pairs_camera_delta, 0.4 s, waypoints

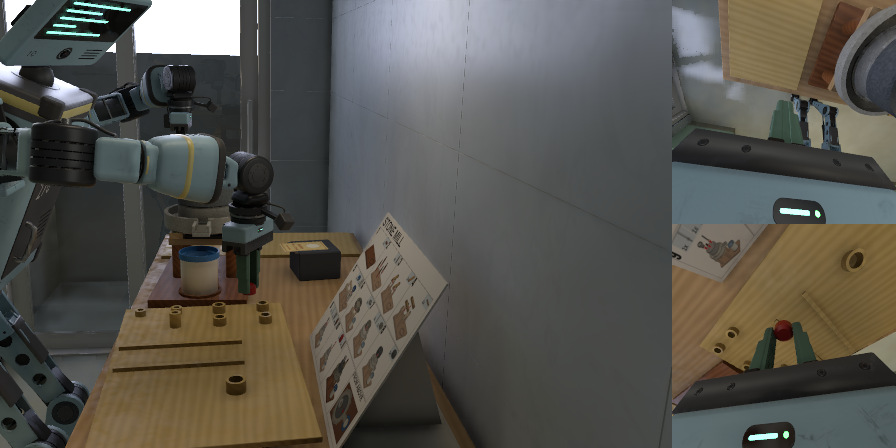R -162 111 1231, -3 97 24, -36 21 -91, 25. L -424 -190 1840, -2 97 26, 11 26 -96, 0. Base. Camera 1358, 3 -97 -24

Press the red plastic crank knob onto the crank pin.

R: position x=-45 y=-98 z=+100 rotation rx=+0.5 ry=-12.4 rz=-2.8 grip=-25 | L: position x=+0 y=+0 z=+0
